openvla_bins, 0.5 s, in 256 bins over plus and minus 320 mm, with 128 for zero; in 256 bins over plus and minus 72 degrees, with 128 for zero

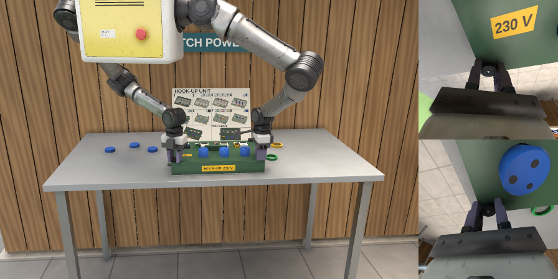R 215 68 1443, 0 95 32, -7 -32 94, 27. L -141 77 1417, -1 95 32, 94 12 -31, 27. Base. Camera 614, 0 -94 -33

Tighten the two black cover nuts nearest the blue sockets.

128 128 128 128 129 128 102 128 128 128 127 128 128 103 128 128 128
